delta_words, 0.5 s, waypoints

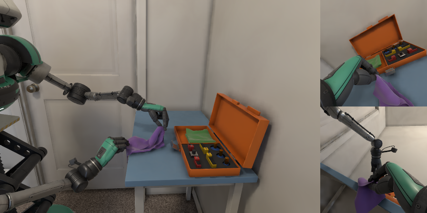R -139 393 666, 66 28 70, 19 -96 20, 0, tips 15 36 126, 24 50 126, 7 49 127, -10 40 66, -21 39 59. L 24 334 717, 37 92 -15, -92 34 -17, 0, tips 15 -42 125, 24 -51 126, 6 -48 126, -10 -43 56, -22 -42 51. Base. Camera 1175, 1 31 95, 100 -3 0

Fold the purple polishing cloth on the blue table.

R open 1t501516495i498494498m499492496r500500497l501500497 Lt501486495i498507498m499506497r500500500l501501500 B500500500
